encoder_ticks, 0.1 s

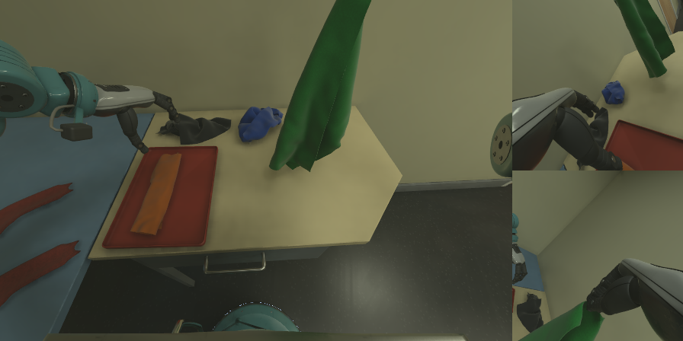R joints 91 31 -20 101 78 -84 7, 537 -133 1271, 37 44 -82, 52 63 58, 0, tips 14 39 126, 21 48 125, 5 48 124. L joints 65 61 -37 127 68 -74 26, 500 216 1012, 16 -9 -98, -85 50 -18, 84, tips 15 3 124, 21 -96 125, 4 -97 125. Torso joints 239. Base. Head 0 52. Camera 172 0 1287, 62 0 -78, 0 -100 0
3078,2402,1824,3202,2934,1091,2125,0,14,39,126,21,48,125,5,48,124,2790,2738,1627,3492,2818,1207,2340,84,15,3,124,21,-96,125,4,-97,125,239,0,0,2048,2048,2634

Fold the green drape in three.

3059,2402,1816,3187,2932,1105,2109,0,18,70,112,19,31,117,5,42,120,2770,2724,1627,3474,2808,1209,2327,84,15,3,124,21,-97,125,4,-97,125,263,0,0,2048,2048,2634
